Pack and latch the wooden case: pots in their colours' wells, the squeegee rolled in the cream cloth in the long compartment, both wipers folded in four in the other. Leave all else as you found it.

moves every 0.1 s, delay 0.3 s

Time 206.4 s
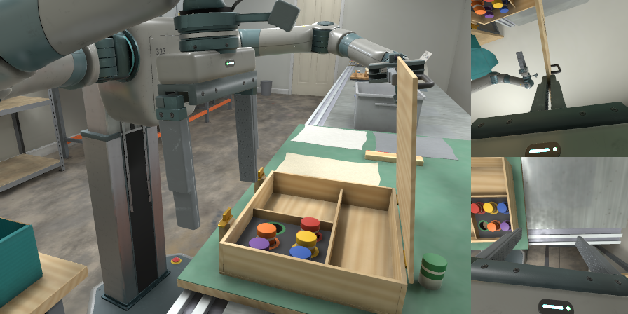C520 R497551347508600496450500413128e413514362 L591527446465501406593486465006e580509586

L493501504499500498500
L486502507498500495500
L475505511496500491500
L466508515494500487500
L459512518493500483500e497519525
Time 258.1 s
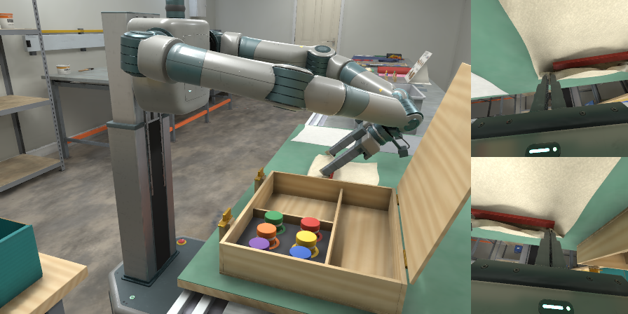C520 R569603495434571524466500406002e532534462 L585603540434571524466500406007e579530588

R498498501
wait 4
R498499500
R498499500500500500520 L498499501500500500515
hold
hold
hold
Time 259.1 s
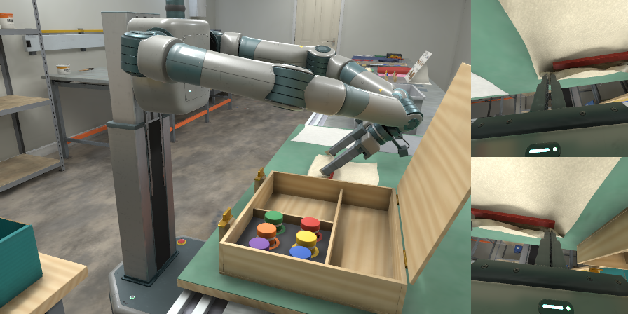C520 R569603495434571524466500406005e532534462 L585603540434571524466500406007e579530588

R500499500499500499500 L501499500499500499500
R505499497499500496500 L506499498499500496500
R511499495498500493506 L512499496498500493506
R516498492497500491500 L517498494497500491500
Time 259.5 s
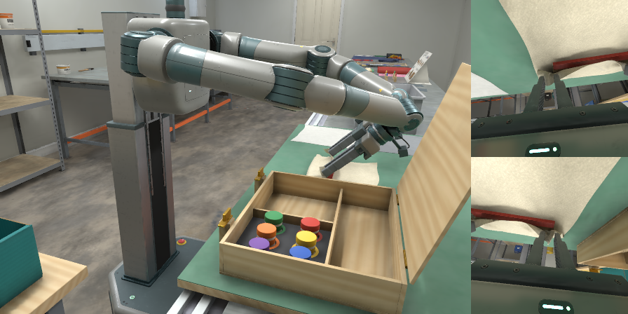C520 R569603495434571524466500406022e532534462 L585603540433571524466500406022e579530588

R520497490496500489505 L521497493495500489506
R522495488495500487500 L524495492495500487500
R524492487494500485506 L526493492494500486505
R524490487494500485500 L527490492494500485500
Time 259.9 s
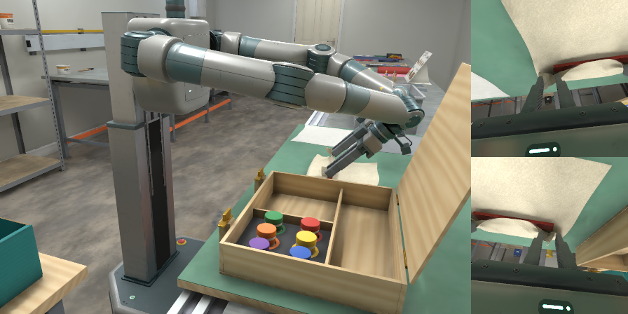C520 R573603493438575523466500406033e533531461 L589603539438575523466500406033e579527588

R524488487494500485503 L526487492494500485504
R522486488495500486500 L524486493495500486500
R519485490495500487500 L521485494495500487500
R516484491496500489500 L517484495496500489500
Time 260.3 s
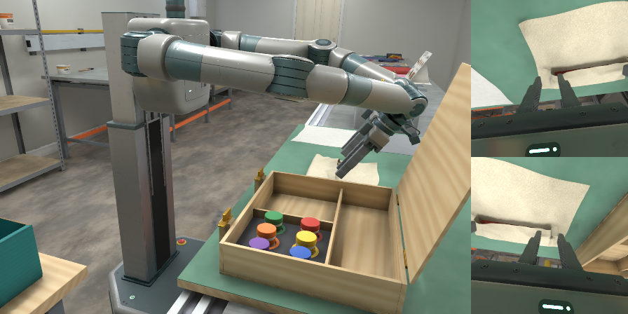C520 R581601489450585518466500406042e532526458 L598601536450585518466500406042e580522590

R512485493497500490500 L514484496496500490500
R509486494497500492500 L510486497497500492500
R506489496 L507489498498499494500e500490501
R503493498499500497500 L503493499e499493498
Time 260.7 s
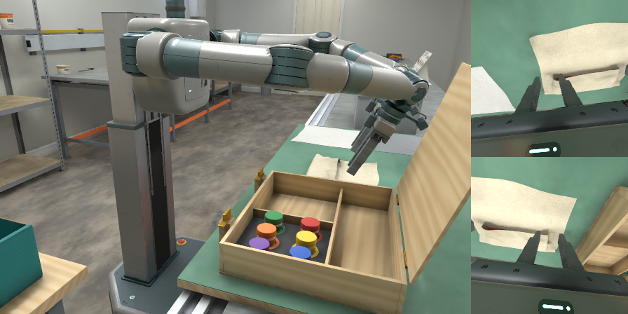C520 R587597486462592514466500406042e530520455 L604597534462591514466500406042e581516593

R501496499
hold
hold
hold
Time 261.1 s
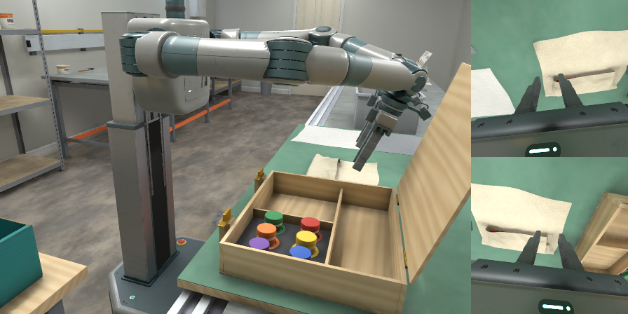C520 R589594485467594512466500406042e529518453 L607594533467594512466500406042e581512595

hold
R504504496499500496500 L506504499498500497500
R509510491497500492500 L513509496497500493500
R516519486495500487500 L523518493495500487500
R521526483494500483497 L529526490494500483497
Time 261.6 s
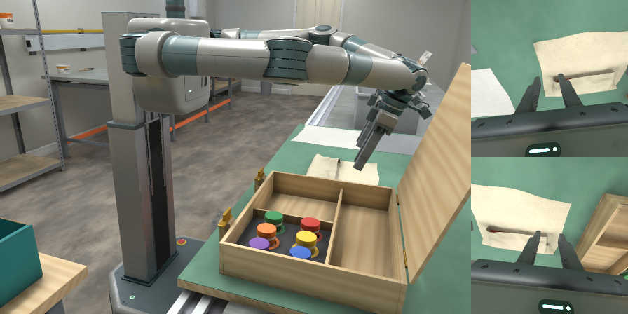C520 R589594485468594512466500406042e529518453 L607594533468594512466500406042e581512595

R521532482493500481500 L530532491493500480500
R519534485493500481500 L527534492492500480500
R514531490494500483500 L519531494493501483500
R509525494495500487500e494507491 L512525496494500487500
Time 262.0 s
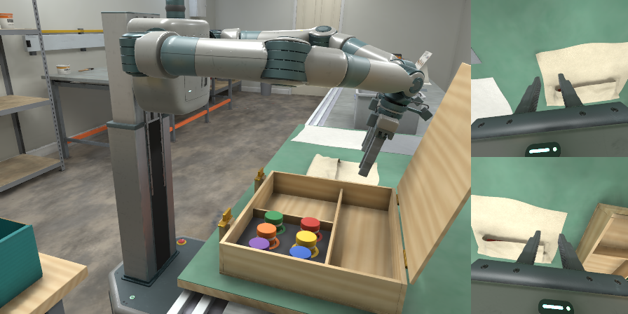C520 R595600481481598507466500406039e527519449 L614600531480598507466500406039e582514596

R504517498497500491500 L505518498
R501512499 L502513500498500495500
R500508500 L500508500
R499506501 L500506500
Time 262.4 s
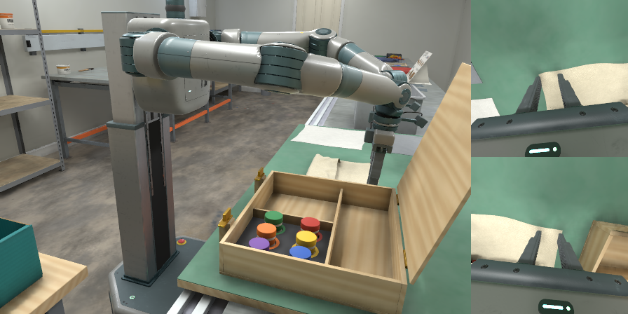C520 R599609477497600501466500406039e524521444 L620609529497600501466500406039e582516600

L499503500500500500500
R499501500500500500497 L499502500500500500497
R499501500500500500509 L499502500500500500508
hold
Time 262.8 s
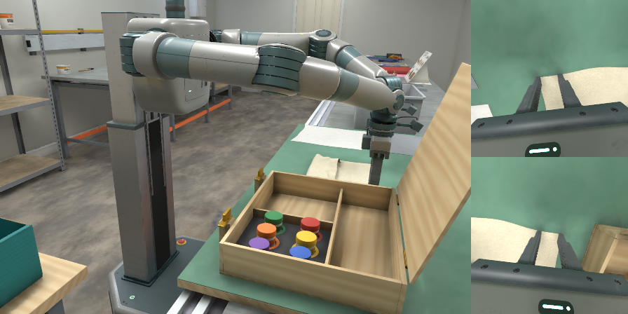C520 R600612477500600500466500406039e524522444 L621612529500600500466500406039e582516601

hold
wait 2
R499501501500500500493 L499502500500500500493
R500501502 L498502499
R500501503500500500495 L498502498500500500496
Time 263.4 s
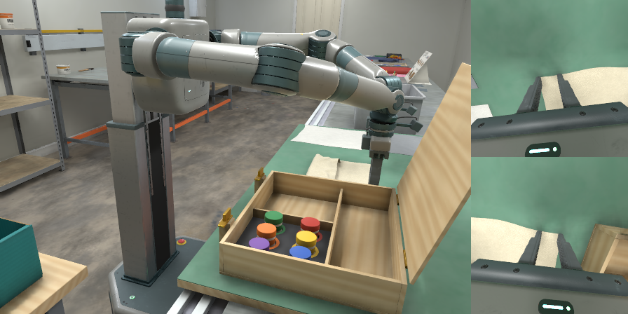C520 R600612477501600500466500406038e524522444 L621612529500600500466500406037e582517600

R500501504500500500492 L498502498500500500492
R500501504500500500494 L498502498
R500501504500500500492 L498502498500500500492
R500501504 L498502497
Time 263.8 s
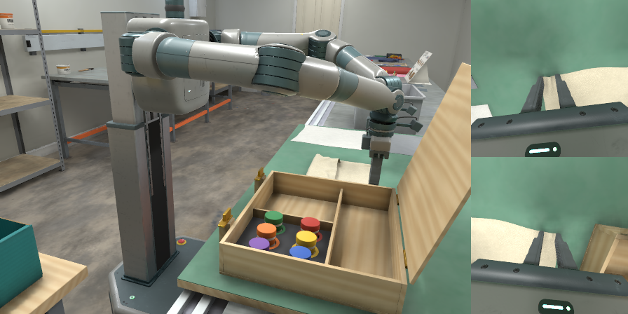C520 R600612477500600500466500406024e524522444 L621612529500600500466500406023e582517600

R500501504501500500496 L498502497500500501496
R500501505 L497502497
R500501504501500500496 L497502497500500500496
R501501505 L497502497
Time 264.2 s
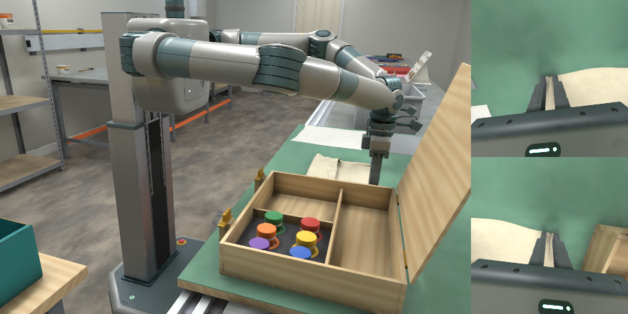C520 R600612478501600500466500406012e524522445 L621612528500600500466500406012e582517599

R500501504500500500497 L497502497500500500497
R500501504 L497502496
R500501504
hold
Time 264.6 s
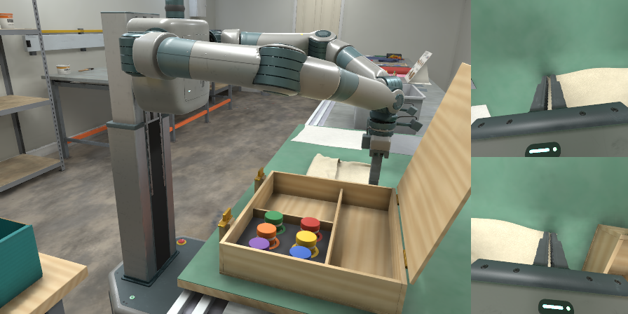C520 R600612479500600500466500406002e525522445 L620612528500600500466500406006e582517599

R500501503501500500497 L497502497499500500497
L497502498
hold
hold
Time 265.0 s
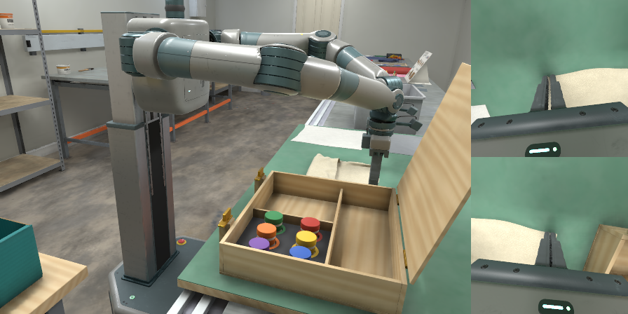C520 R600612479500600500466500406002e525522446 L620612527500600500466500406002e582517598

L497502499500500501497
hold
hold
hold
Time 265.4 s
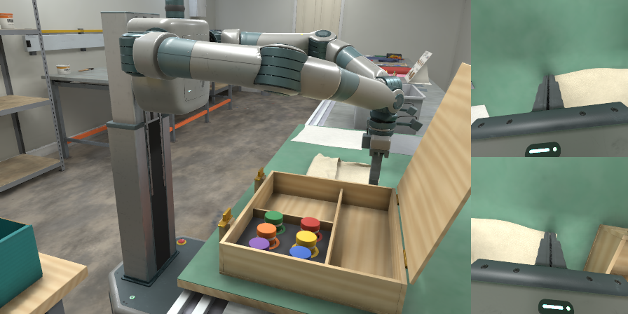C520 R601612480500600500466500406002e525522446 L620612527501600500466500406002e582517598

R499496501 L497496499499500500500
R498490501500500499500 L496491500499500499500
R496484501499500498500 L495485501499500498500
R494478502498500496500 L495479503499500497500
R492476503498500495500 L492475504498500495500
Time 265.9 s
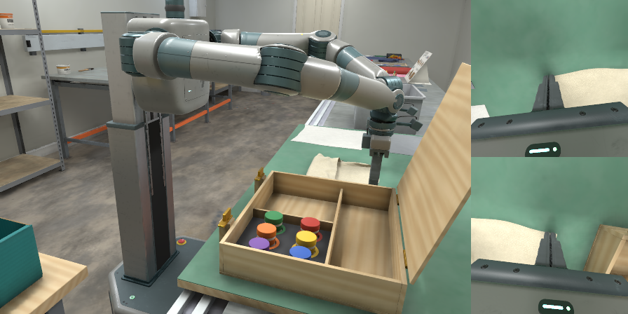C520 R601612480500600500466500406002e525522445 L620612527500600500466500406002e582516599

R490475504498500494500 L490474505498500494500e500476515
R488474504498500493500 L487473505497500493500
R485474505497500492500 L484474506497500492500
R482474507496500490500 L481475508496500490500
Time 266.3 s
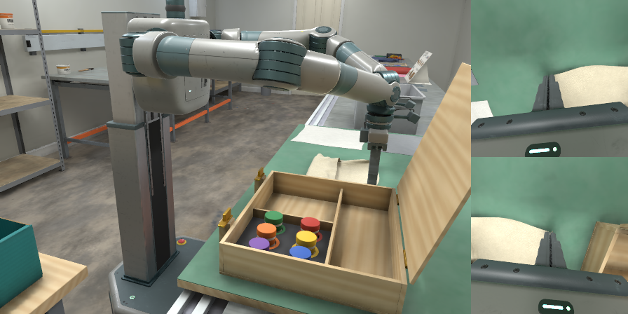C520 R599605480505600498466500406002e522517442 L618605527505600498466500406002e582510603

R478475508496500489500 L478476509496500489500
R476477510496500488500 L475478510495500488500
R474480510496500488500 L473480511495500488500
R473484510495500487500 L471484511495500488500
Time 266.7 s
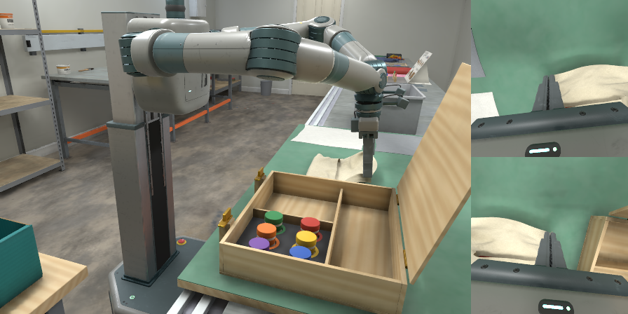C520 R595598482514599495466500406002e517510436 L614598529514599495466500406002e582501610

R473487510495500488500e487486489 L472487510495500488500
R474490510495500488500 L473490510496500488500
R475493510496500489500 L474493509496500489500e497488507
R478496508497500491500 L477495509496500491500e498492505
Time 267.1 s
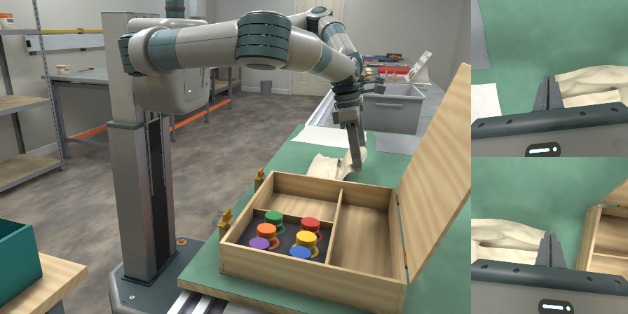C520 R587592484527596490466500406002e512505431 L606593532527596490466500406002e581494617

R481498507497500492500 L481497507497500493500e499496503
R487499505 L487499505498500495500
hold
hold
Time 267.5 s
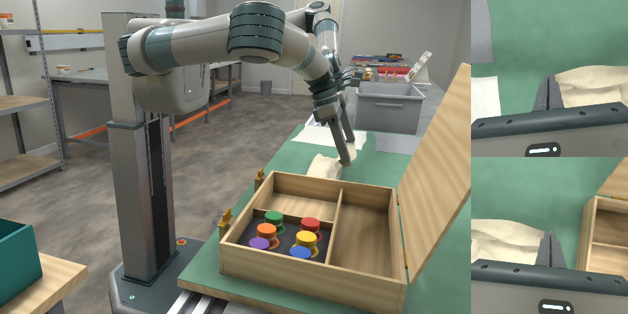C520 R580590487538591486466500406002e510503428 L599591535538592486466500406002e580490620

L498499501
hold
hold
R495499502500499498500 L495499502500500498500
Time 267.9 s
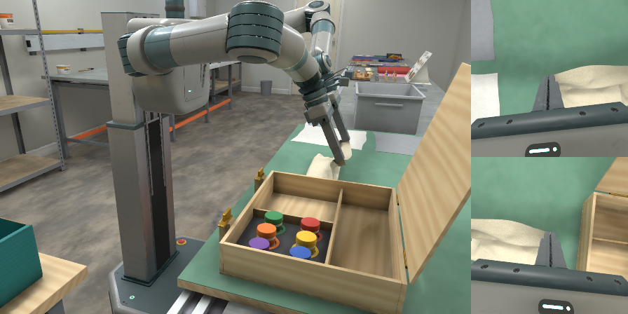C520 R578590488541590485466500406002e509503428 L596591535541590485466500406002e580490620

R491499503499499497500 L491499503499500497500
R486500505498500495500 L486500505498500495500
R483501506498500494500 L482501506498500494500
R480502508497500493500 L480502508497500493500
R478503508497500492500 L478504509497500492500
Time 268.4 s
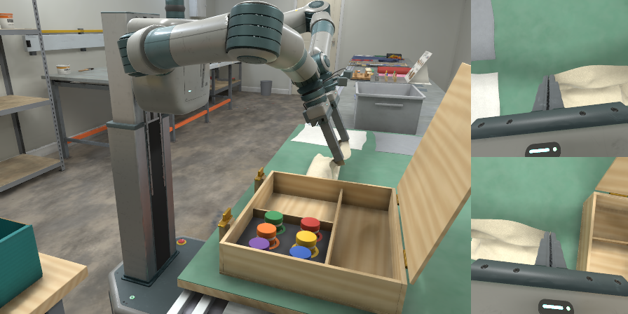C520 R576590488543589485466500406002e509503428 L595591536543589485466500406002e580490620

R476506509496500492500 L476506510497500492500
R475508509496500491500 L475508510497500491500
R476510509496500491500 L474509509497500491500
R476511510497500491500 L475511509496500491500
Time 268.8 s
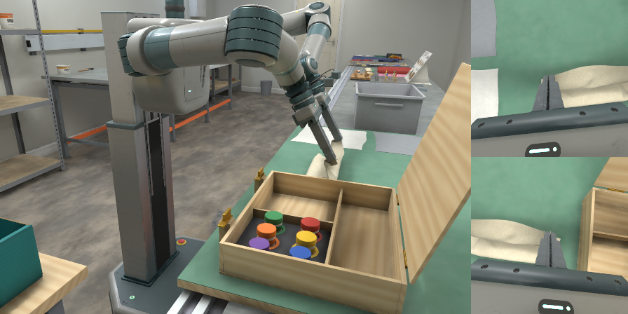C520 R571591490550585482466500406002e509506428 L589591538549585482466500406002e580493620

R478512509497500491500 L477512508496500491500e504523483
R479513509497500492500 L479513508497500492500
R482514508497500493500 L481514507497500492500
R484514506498500493500 L483514506498500493500
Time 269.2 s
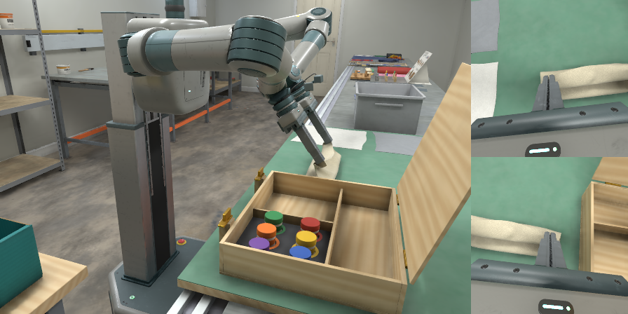C520 R563595493557579479466500406002e512512429 L582595541557579479466500406002e582499617

R486514505498500494500 L486514505498500494500
R489513504 L488513504498500495500
R491511504499500497500 L491511503
R494509503499500497500 L493509503499500498500
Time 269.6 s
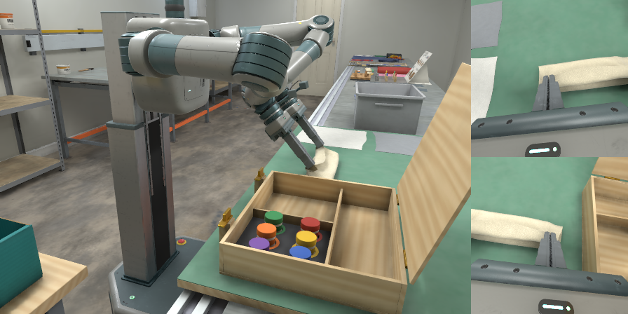C520 R558599495563574477466500406002e514520432 L576599543563574477466500406002e583507611

R495506502 L495506502
L497503501
hold
hold
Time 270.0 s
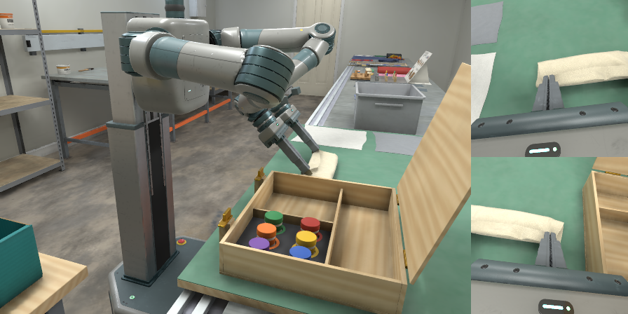C520 R556603496566571476466500406002e516525433 L574603544566571476466500406002e583512609

hold
R499499501500500500520 L499499500500500499520
hold
hold
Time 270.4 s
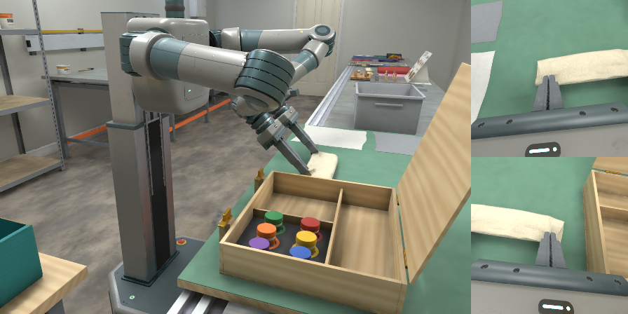C520 R555603496567571476466500406002e516525433 L573603544566571476466500406002e583513608

hold
R497500501500500501500 L497500502500500502500
R493500503501500504500 L493500504501500504500
R489500505502500507504 L489500507502500507504
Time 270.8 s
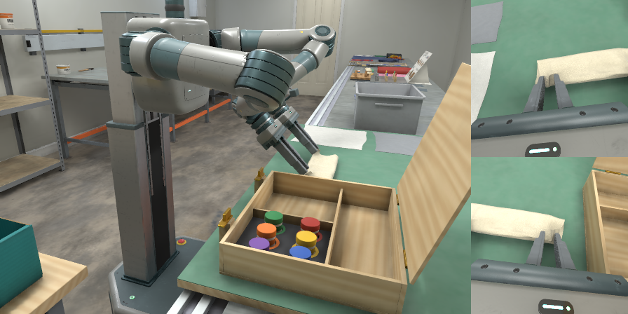C520 R555603496567571476466500406022e516525434 L573603544567571476466500406022e583513608

R484500507504500509500e498490498 L484500509503500509500
R481499509505500512505 L481499510504500512508
R479497510505500514500 L479498512505500514500
R478495510506500516505 L479495512506500516506
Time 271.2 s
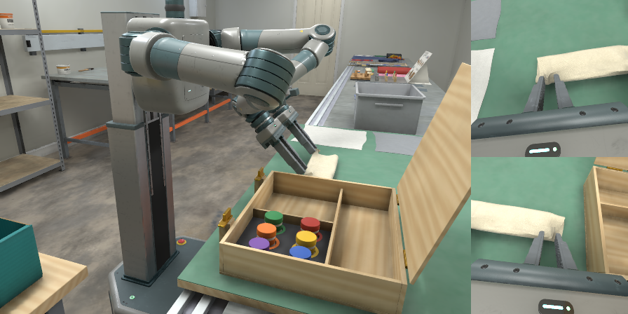C520 R553604497563575478466500406026e516524433 L571604545562575477466500406026e583512610

R479492510506500517500 L479492513507500517500
R481488509507500518507 L481487512507500518507
R484482508507500519500 L484482510507500519500
R488477506507500519507 L489477508507500519507e492461526
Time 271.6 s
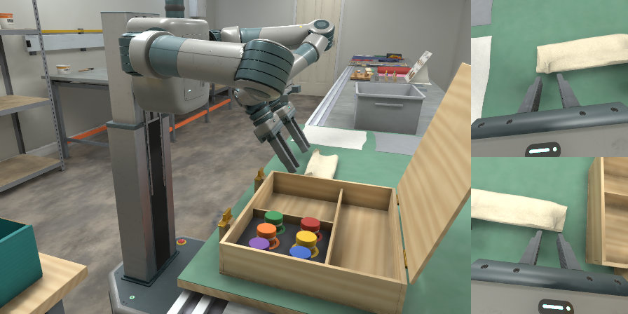C520 R546603500550585482466500406036e515519432 L565603549550585482466500406036e583506614

R493472505507500518500 L493473506507500518500e491460525
R498469503507500517506 L498469504506500517506e489462524
R502467501506500515500 L502467502505500515500e489466522
R505468501505500513504 L505467501504500514504
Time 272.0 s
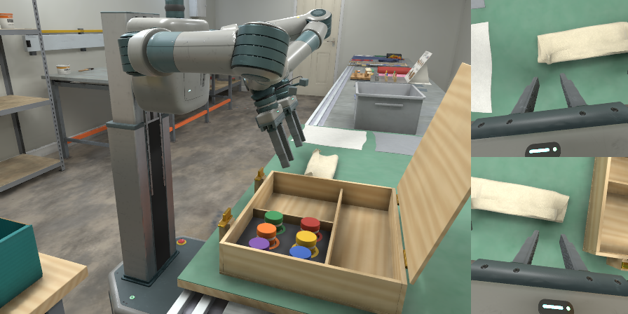C520 R542596502530595489466500406056e512509429 L561596552530595490466501406056e581495622

R506470500505500511500 L506469500504500512500
R506476500504500508500 L505475499503500509500
R504484500
R501492500
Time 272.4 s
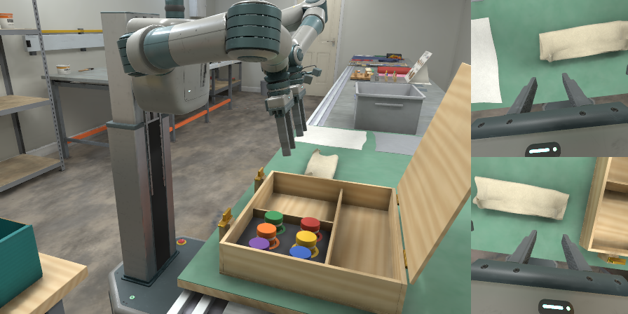C520 R544586502516598494466500406060e508501427 L562586552516599494466500406060e577485628

R499496500500500501500
R499498500
hold
hold
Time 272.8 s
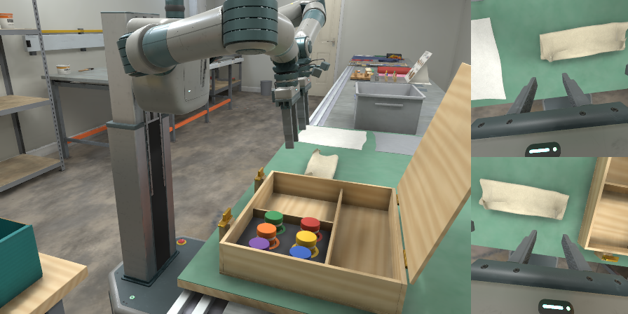C520 R545583502513599496466501406060e507499427 L563584552513599495466500406060e576483630

R507502498500500501500 L507501496500500501500
R515503495501500502503 L515503492501500502503
R525507492501500503500e504506502 L523506486501500503500
R531509491501500504500 L528509482502500504500
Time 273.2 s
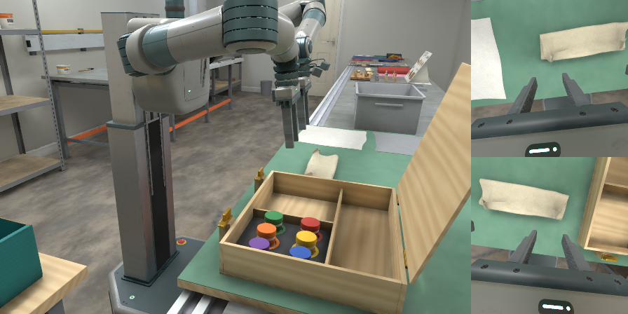C520 R546584501513599496466500406061e507499427 L564584551512599495466500406060e576483630

R534513490502500504500 L530513480502500504500
R534516491502500505500 L529516479502500505500
R531520492502500505500 L526521479501500505500e507521478
R527524493502500505500 L522524480501499505500
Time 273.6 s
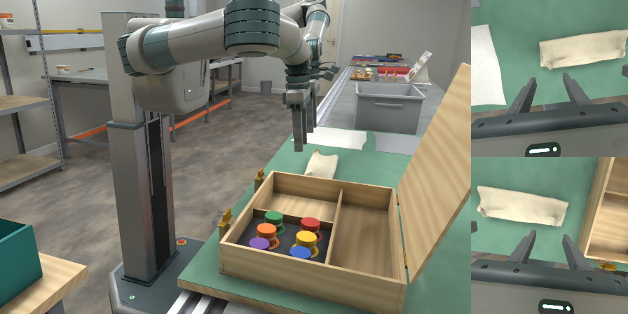C520 R555587499508600497466500406063e509501428 L573587546508600497466500406063e578487627

R522527496502500504500 L516527482501500504500
R516529498501500503500 L511529485501500503500
R510529500501500502500 L505529487501500502500
R504528502 L500528490
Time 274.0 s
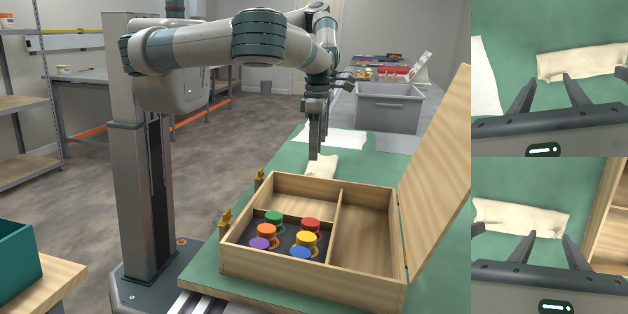C520 R563593497503600499466500406063e512507430 L579594541502600499466500406063e580493620

R501524503 L497524492500500501500
R498521503500500500500 L495520495
R498515502 L495514497
R497510502 L496510500
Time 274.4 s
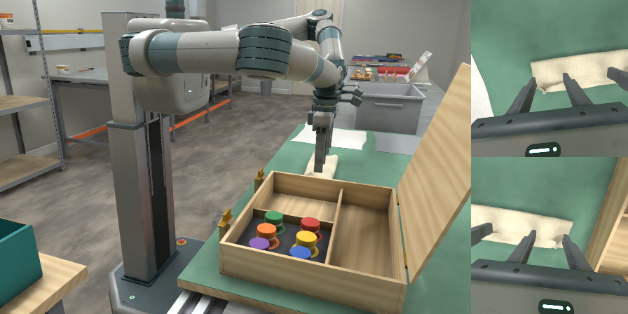C520 R566602497500600500466500406063e515513432 L580602537500600500466500406063e582500615

R498505501
R498503501 L498503500
hold
L499501500
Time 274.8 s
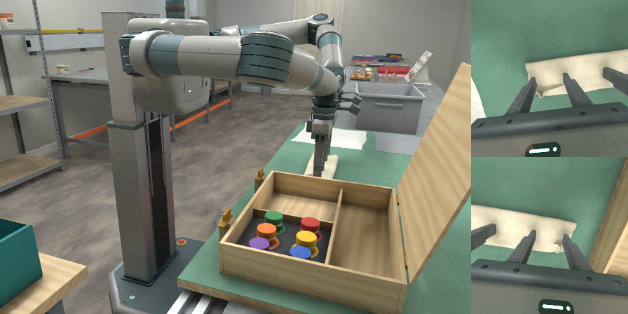C520 R565606498500600500466500406063e515516433 L579607536500600500466500406063e582502613

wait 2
R497499501 L497500502
R495499502e500498500 L494500502
R491499503e500497500 L491500504
R489499504 L489500505
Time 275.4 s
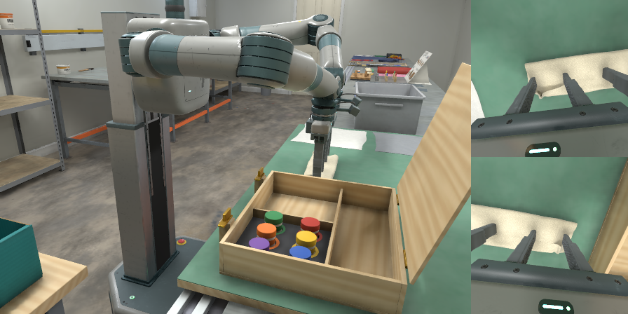C520 R565607498501600500466500406063e515516433 L579607536500600500466500406063e582503614

R487499505 L487500506
R486500505 L486500506
R486500505 L486500505
R487500505 L487500505e499497497
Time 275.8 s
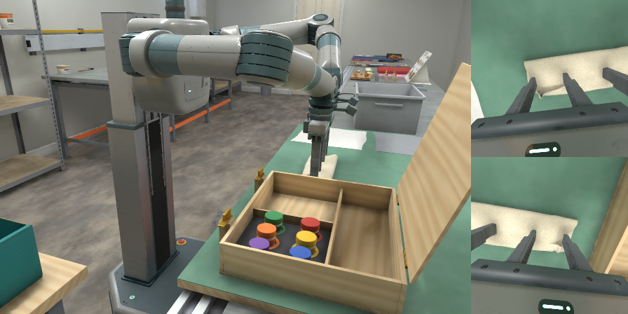C520 R562607499501600500466500406063e515515432 L577607537500600499466499406063e582502614

L490500504e500499499
R494499502 Le500500498
hold
hold
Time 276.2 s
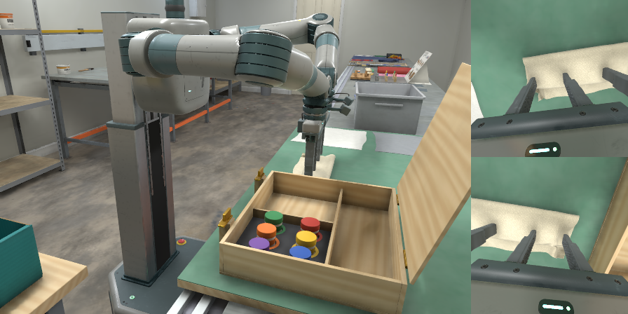C520 R559607500501600500466500406063e514515431 L573607539500600499466499406063e582501615

hold
R499497501 L499492502
R499495501 L500483504
R499491501 L502471510
R499488501500501500500 L504462517
R500486501500504500500 L506458527e493474532
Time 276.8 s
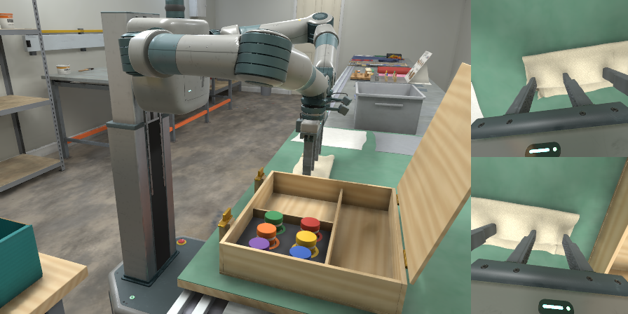C520 R558607500500600500466500406063e514515431 L572606539500600500466499406063e582500615

R500484502500509500503 L508457535
R501484502500514500500 L509459542
R501483502500518500507 L510462546
R501483502500521500500 L510465550
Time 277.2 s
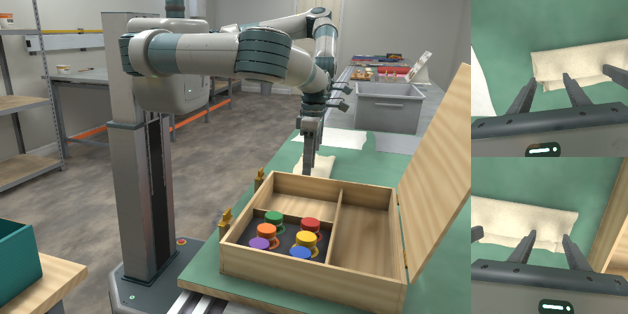C520 R558604500500600500464500407063e514513431 L574595544500600500466500406063e580493624

R501483503500522500505 L510469552e485489555
R502484504500523500500 L509472554e482490555
R503484505500523500504 L509474555e480493555
R503485505500523500500 L508476556e478496556
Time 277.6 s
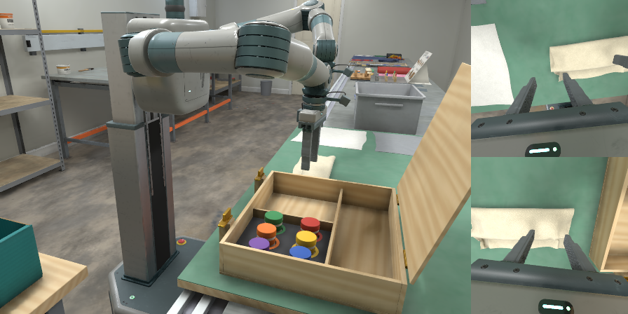C520 R559599501500600500447500415075e514510432 L577584559500600499466499406063e576487642

R504485506500523500504 L506478556
R504486507500523500500 L504482553
R505487508500523500504 L502486548
R506489510500523500500e509492512 L501489539
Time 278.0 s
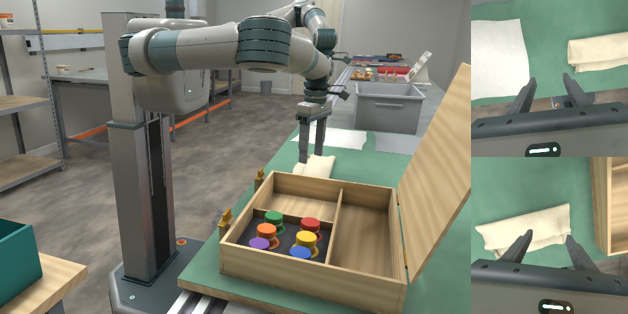C520 R560594502500600500428500430083e514507433 L580576576500600499466499406063e569485660

R507491511500523500504e509492512 L500492530
R507493511500523500500 L499495519
R507496512500523500504
R507498512500523500500
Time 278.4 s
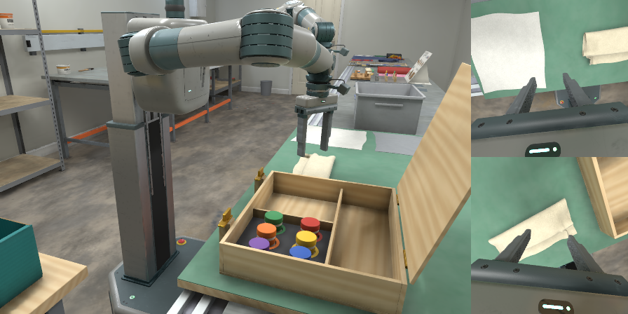C520 R562590505500600500413500450091e517505436 L581572590500600499466499406063e562488673

R507500512500523500504
R507502513500523499500
R507504513500523499505
R507505513500523499500
